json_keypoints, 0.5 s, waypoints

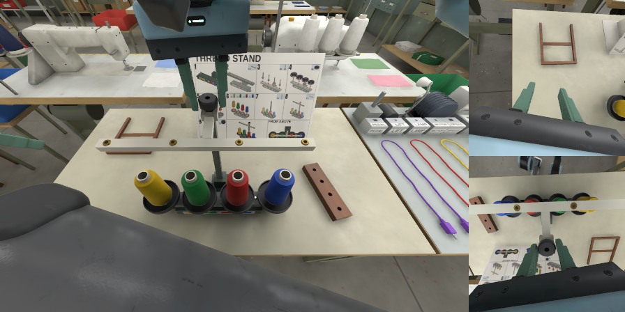R 415 129 1070, 2 1 -100, -47 88 0, 34. L 300 544 955, 50 2 -87, 4 -100 0, 46. Base. Head 17 53. Camera 210 22 1220, 57 17 -80, 29 -96 0
{"right": {"points": [413.4, 128.0, 1190.1, 428.4, 105.3, 1070.1, 402.6, 153.2, 1070.1]}, "left": {"points": [240.8, 541.6, 1059.0, 301.8, 511.1, 954.9, 299.1, 577.1, 954.9]}, "base": [0.0, 0.0, 0.000], "head": [0.295, 0.927]}

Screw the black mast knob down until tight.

{"right": {"points": [412.2, 127.5, 1190.1, 416.5, 112.1, 1070.0, 412.4, 145.7, 1070.3]}, "left": {"points": [240.6, 541.8, 1059.1, 301.7, 511.3, 954.9, 298.9, 577.4, 955.0]}}
